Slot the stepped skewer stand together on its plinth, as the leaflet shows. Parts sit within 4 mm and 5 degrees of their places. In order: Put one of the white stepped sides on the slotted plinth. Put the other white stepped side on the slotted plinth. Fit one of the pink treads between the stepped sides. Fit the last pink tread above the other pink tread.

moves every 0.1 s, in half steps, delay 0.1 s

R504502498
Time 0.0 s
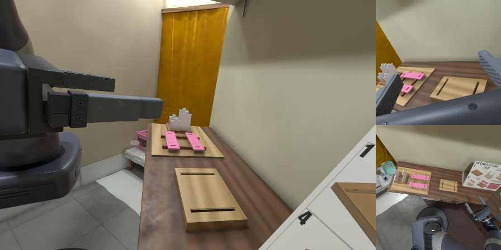C516 R480508312572507569569507428110e419439319

B501503500
B504512500
B508523500
B511534500
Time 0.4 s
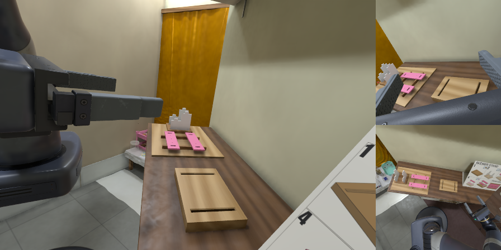C516 R480508315572506569569507428110e419439322

B514544500
B517550499
B519556499
B519559500
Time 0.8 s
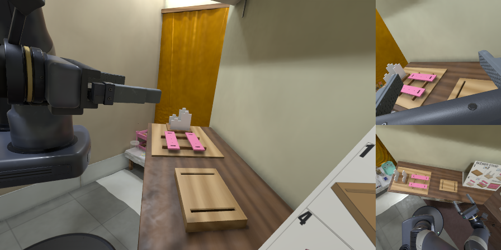C516 R476508336572507569569507428110e416439341

B520561500
B519558500
B519555500
B517549499
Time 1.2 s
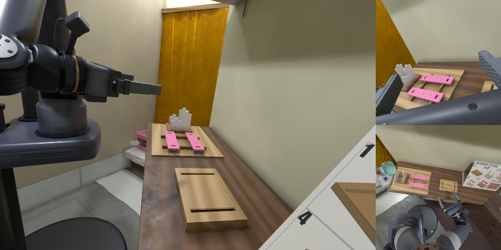C516 R473509363572507569569507428110e411439368

B513541499
B510532500
B507520500
B503509500
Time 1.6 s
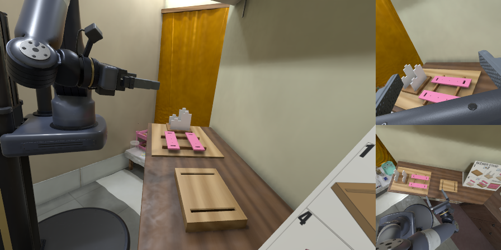C516 R469508381572507569569506428110e407439388

hold
hold
hold
R500500502
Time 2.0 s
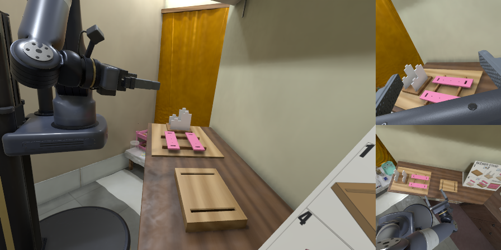C516 R469509382572507569569507428110e407439390

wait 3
R502500506498498500500
R507504513496496502500
R510508523492492505500
R513510533489488507500
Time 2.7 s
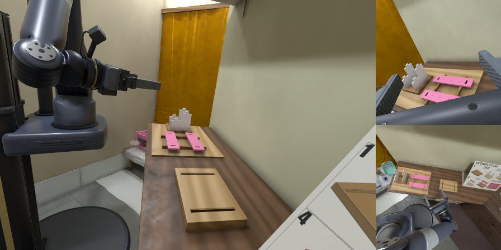C516 R470509383571508570570506429110e408439391

R517512541485486507500
R520516550481482507500
R520518556477480508500
R517522562473476508500
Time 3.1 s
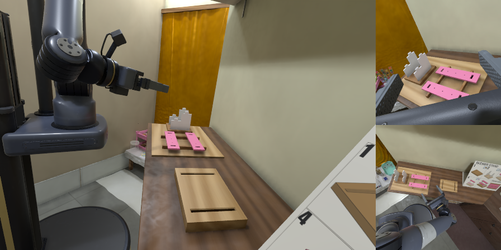C516 R474512392562520576577502436110e410437396

R515522565469474506500
R516524570465470505500
R512524571464470503500
R510522571462468501500
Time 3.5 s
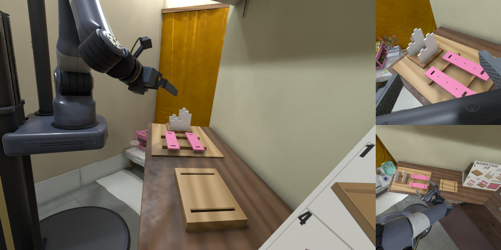C516 R478517406545541580588494454110e412434405

R508520571458466497500
R508518569456464492500
R507514567455462488500
R505512565453460484500
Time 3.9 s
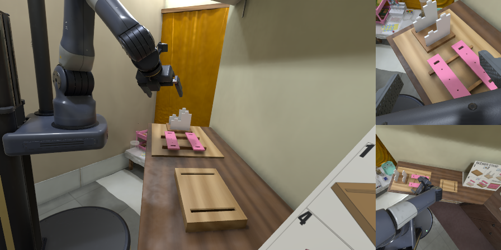C516 R480522422526564572597482482110e410432416

R499514558451458480500
R490516547447454480500
R487516533445452479500
R492512523444448475500
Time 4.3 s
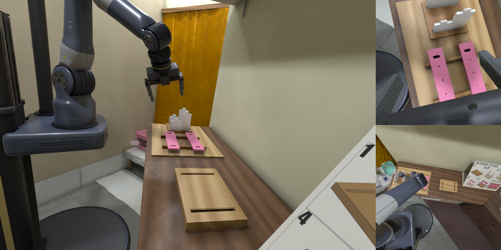C516 R480525435516585550592470523110e403430425

R500502520446446472500
R506490523450446468500
R514480527457448464500
R519470534459448463500
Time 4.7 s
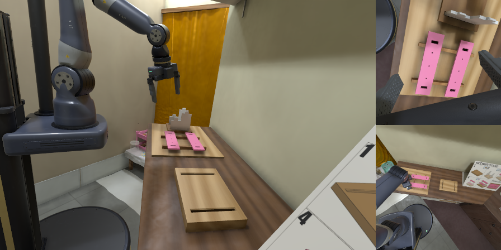C516 R480526441521596518567472569110e393429428

R521464540465450463500
R518458546469452463500
R514458549475456466500
R512458553479458468500
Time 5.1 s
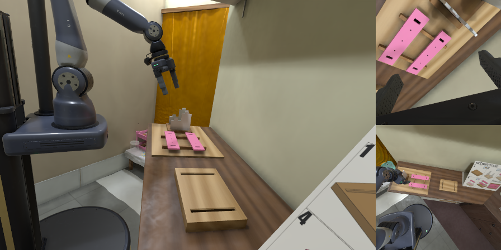C516 R484519450544590504527482595110e385429426

R508460551482462470500
R504464546488468475500
R501468540490472479500
R499474534491476483500
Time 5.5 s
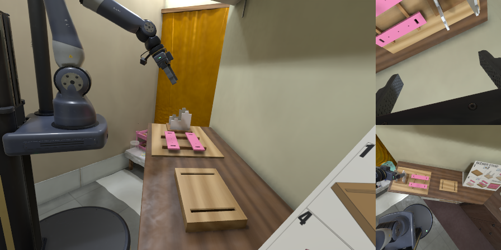C516 R486510461562578507496494600110e380430423

R498482526495484488500
R499488516499490492500
hold
R502498502
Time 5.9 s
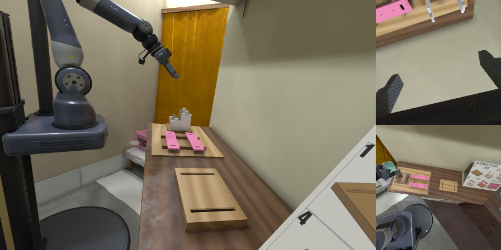C516 R485505467568572512482500598110e378430421

R502500500500500500500
hold
hold
R500504498
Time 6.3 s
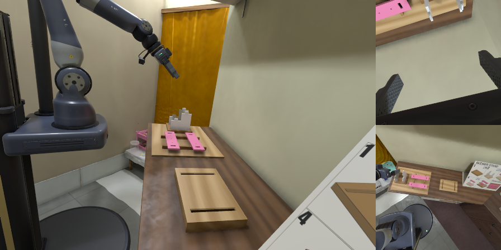C516 R486505467568572513482500598110e378430421

R500514500e500514500
R500526500e498528500
R500538500e500538500
R500546498e502540500
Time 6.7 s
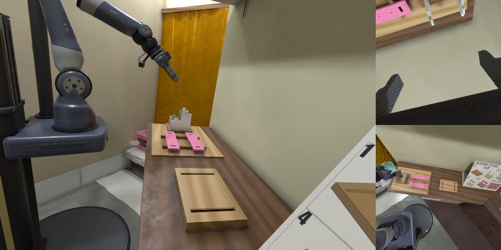C516 R485510467568572513482500598110e378433421

R500554498e504542502
R500544500e502540500
R500540500e500540500
R500538500e500540500
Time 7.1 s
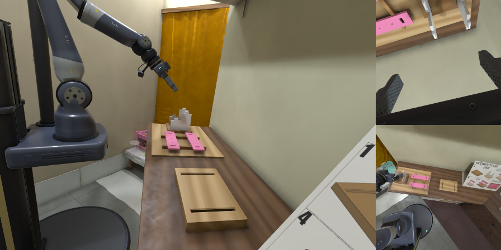C516 R485520467568572513482500598110e379442421

R500540498e500540500
R500538498e498540500
R500540500e500540500
R500540500e500540500
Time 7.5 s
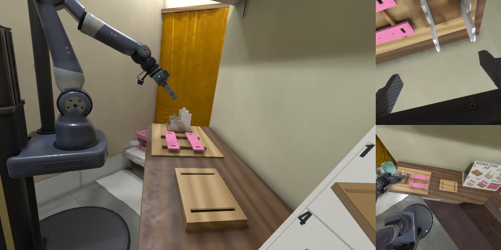C516 R485529467568572513482500598110e379451421

R500540500e500540500
R500538498e498540500
R500538498e500540500
R500536500e498540500
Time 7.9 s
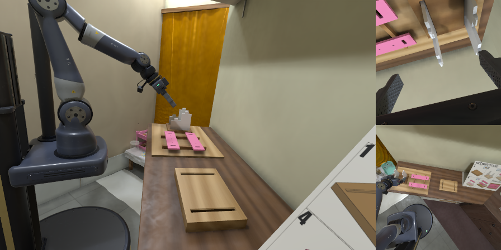C516 R485538467568572513482500598110e379460421

R500528500e496542498
R500514500e494530498
hold
hold
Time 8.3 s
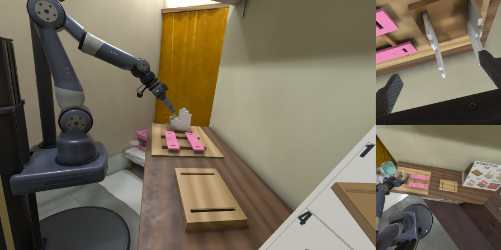C516 R485543467568572513482500598110e378468420

hold
hold
hold
R520526500500500500460
R540550503500500502460
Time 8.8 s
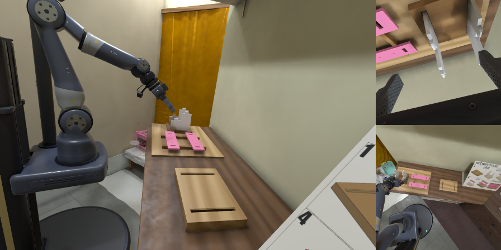C516 R485543467568572513482500598110e378468420

R546558504500500502460
R542552503500500500460
R536546503500500500460
R532540503500500500460
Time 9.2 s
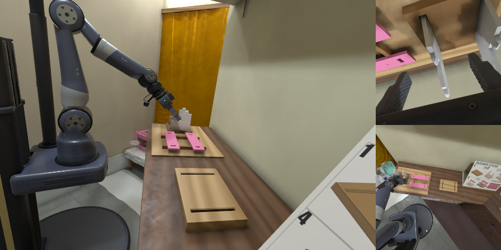C516 R495555468568572512482500598079e391467428

R530534504500500500460
R524526504502500500460
R512514501502500500468
hold
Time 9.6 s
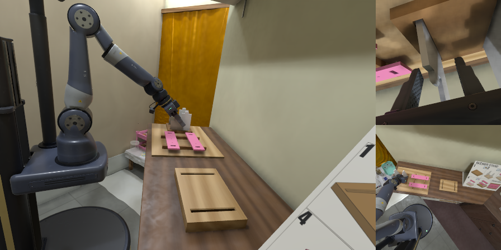C516 R501562469568573513482499598043e401468433

R500498500
R500500500500500500475
hold
hold
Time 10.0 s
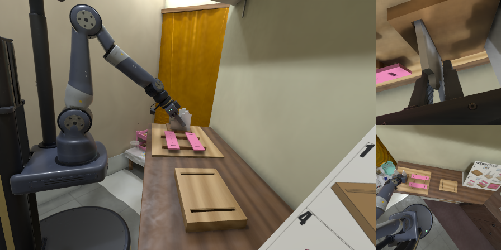C516 R502563469568573513482499598011e402468433

hold
hold
hold
R500476498
R500452498
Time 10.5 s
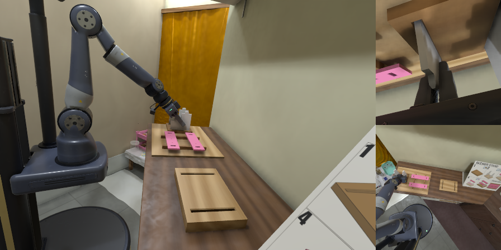C516 R502563469568573513482499598005e402468433

R501438492
R501436482
R504450454498500502500
R504470424498500504500
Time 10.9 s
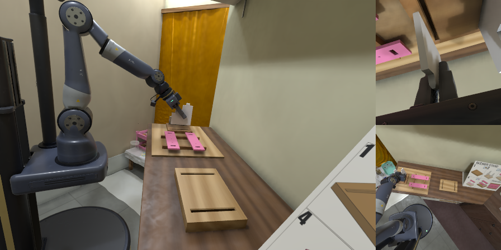C516 R502551467567573513482499598005e395467430

R506482406500500504500
R506488398500500504500
R506492396498500504500
R506492396498502504500
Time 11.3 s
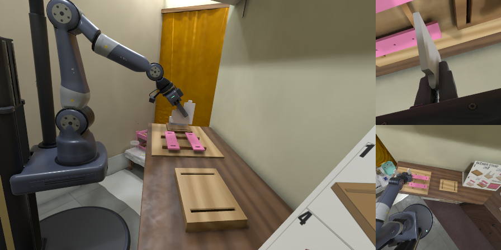C516 R503546448565575513482499598005e389467428

R506494396498502504500
R508496398498500504500
R508500396
R508506396
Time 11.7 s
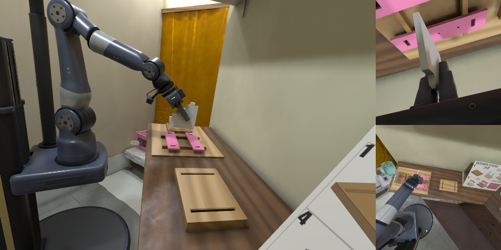C516 R504544426563576512482499598005e390467428

R508510396498502498500
R508510396
R506510398500500498500
R508510396500500498500
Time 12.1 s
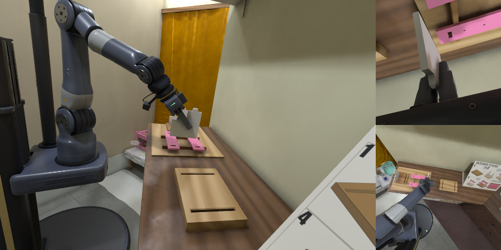C516 R506546403564576512482500598005e397467426

R508510398500500498500
R508510400500500498500
R508510396498502496500
R508510400
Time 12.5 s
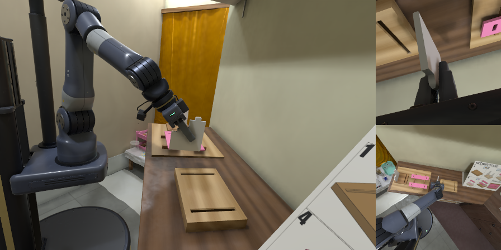C516 R508548380565575513481499598005e407469417

R506510398500500498500
R508510398500500498500
R508508396500502496500
R506508406
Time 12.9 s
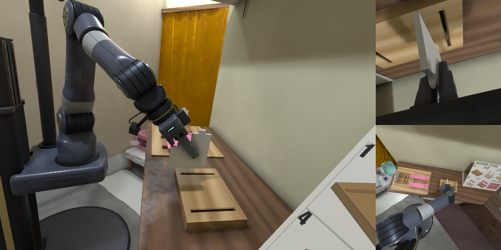C516 R509550357567574513482500598005e415473404

R503506444
R501500482
hold
hold
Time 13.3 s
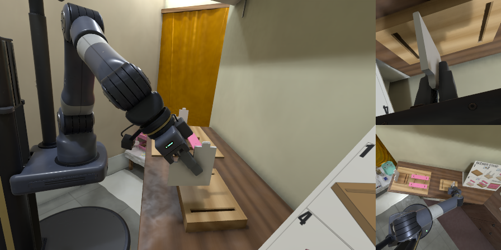C516 R510552344568573512482500598005e419477396

R500500502
hold
R511502493
R530504480
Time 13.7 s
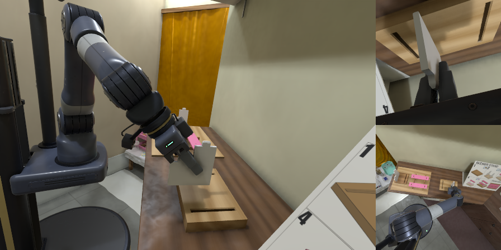C516 R510551344568573512482500598005e419477396

R543508469
R545510468
R541510469
R536510473
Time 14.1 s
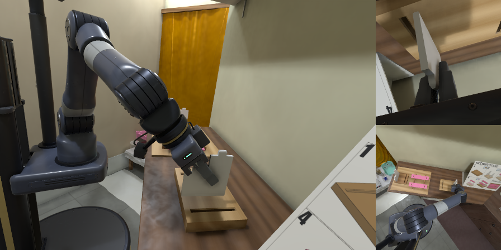C516 R519554337567573512482500598005e426483390

R526512482
R515514491
R506514497
R500516500
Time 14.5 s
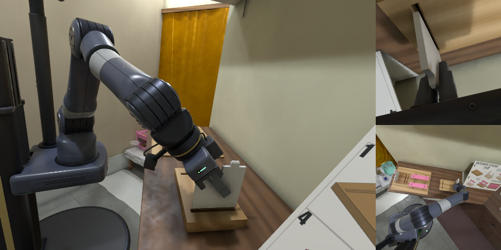C516 R525557333568573512482500598005e430488386

R498518502
R498520502
R498522500
R500520500
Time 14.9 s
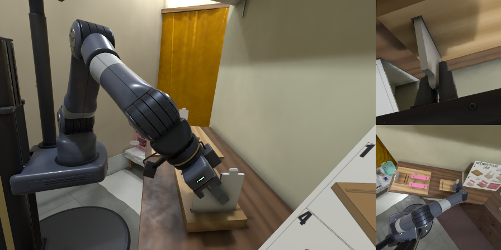C516 R525561333568573512482500598005e431489385

R500516500
hold
hold
R500506500500500500512
hold
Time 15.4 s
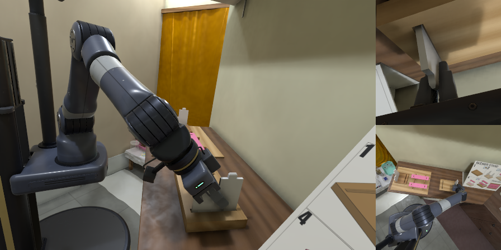C516 R525563333568572512482500598005e432489384

hold
hold
R484482501498500500522
R458454495
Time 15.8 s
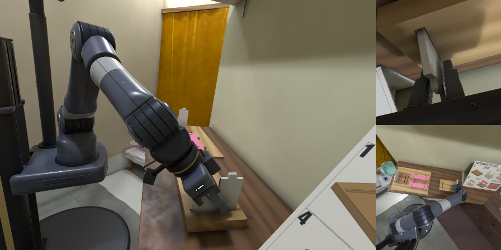C516 R525564333568572512482500598017e432490384

R439434491
R435428489
R440436501
R450448522
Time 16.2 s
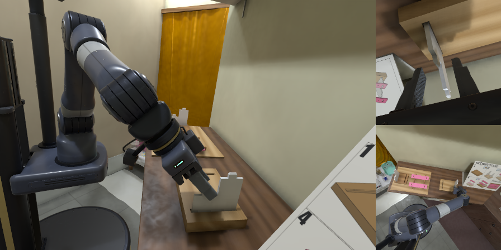C516 R513552331568572512482501598039e424483388

R462466551502498502500
R472484578
R480496599500500502500
R481500607
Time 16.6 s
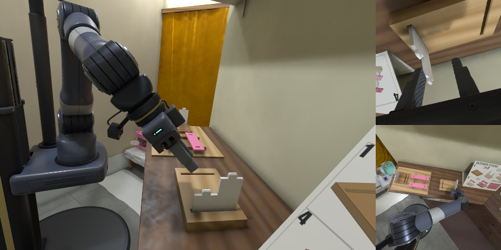C516 R505544341567573513482500598039e415476398

R481502605500500504500
R483502605
R483502605
R481502605500498504500
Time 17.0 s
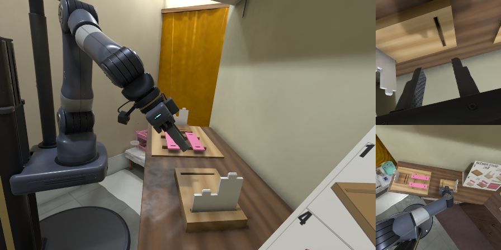C516 R501545365566574512482500598039e407469413

R481500605
R484500603500500502500
R483502605500500502500
R483502605
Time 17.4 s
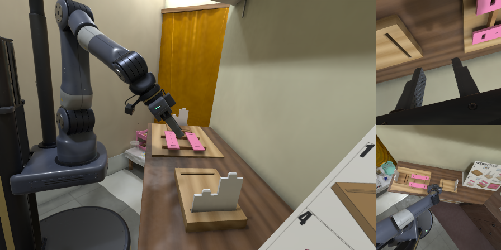C516 R497545388565575511482500598039e396467425

R482502603500498502500
R481502605500498504500
R483502605
R486502603502500502500
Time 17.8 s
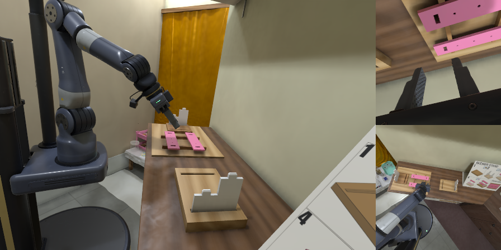C516 R493546411563577511482501598039e383467431

R484500603
R483500605
R486502603502500496500
R486500603
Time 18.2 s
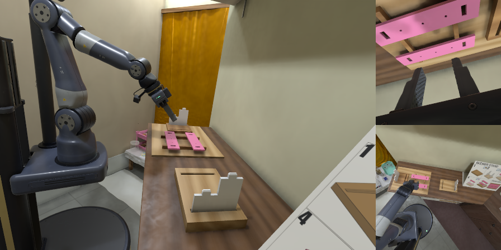C516 R490546435563577511482500598039e375468428

R485500605502498496500
R487500607502498494500
R485502605502498494500
R486502603502500496500
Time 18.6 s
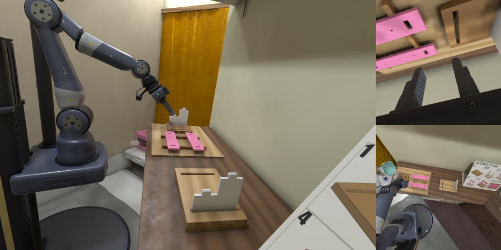C516 R486546458566575512482500598039e376468422

R487502607502500496500
R487502605502500494500
R490500577
R495500538
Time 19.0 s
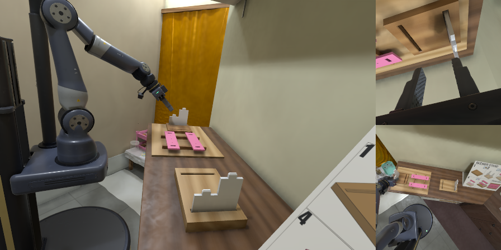C516 R483547481569572512482500598039e386467424

hold
hold
hold
hold
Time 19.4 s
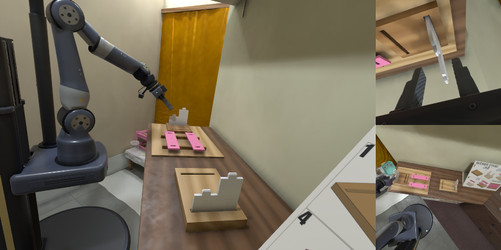C516 R482547486569571513482499598039e388467425

hold
R500500496
hold
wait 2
R520520504500500500490
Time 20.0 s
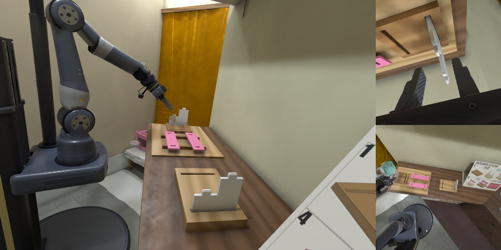C516 R482547486569571513482499598039e388467425

R540540507
R546546508
R542540507500500500490
R538536507
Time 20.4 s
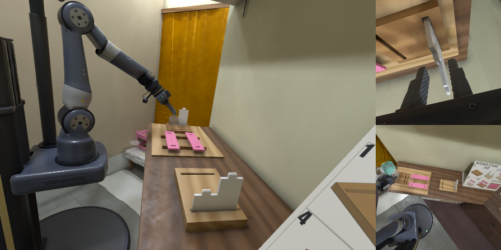C516 R489554487569572513482499598029e395467432

R532532507
R526526504
R522522502
R512512501
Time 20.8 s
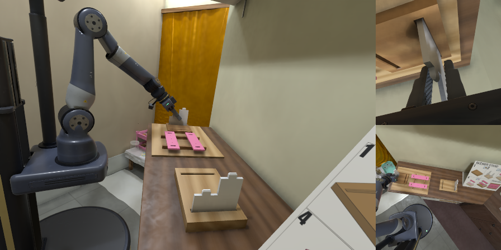C516 R496561489569572513482500598019e404468438

hold
hold
R500500498500500500480
R500500498
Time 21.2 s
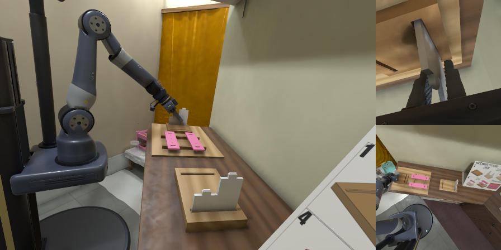C516 R498563489569572513482500598019e406469440

hold
hold
hold
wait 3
R498476500
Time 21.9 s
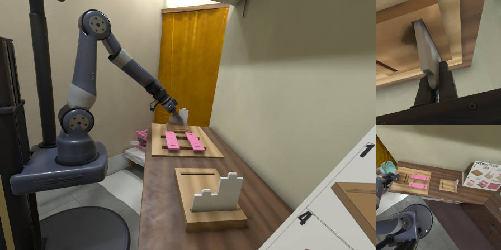C516 R498563489569572513482500598005e406469440

R500452498
R501436492
R502434480
R502450452500500502500
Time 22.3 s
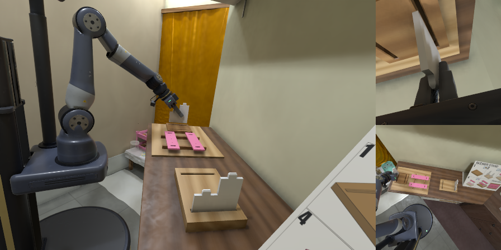C516 R498554488569572513482499598005e401468436

R506470424500500504500
R508482404500500504500
R506488398498500504500
R507490394498500504500
